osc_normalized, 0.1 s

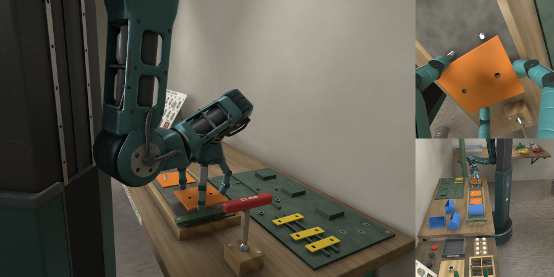R 139 193 929, -1 0 -100, 90 -44 0, 105, tips 0 -66 153, 47 27 152, -54 31 152. Base. Camera 206 -428 1242, -9 96 -26, 99 11 4

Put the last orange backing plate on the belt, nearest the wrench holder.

[-0.019, 0.032, 0.002, 0.000, 0.000, 0.000, -0.22, 0.000, 0.009, -0.003, -0.003, -0.006, -0.006, 0.006, -0.003, -0.003, 0.000, 0.000, 0.000]
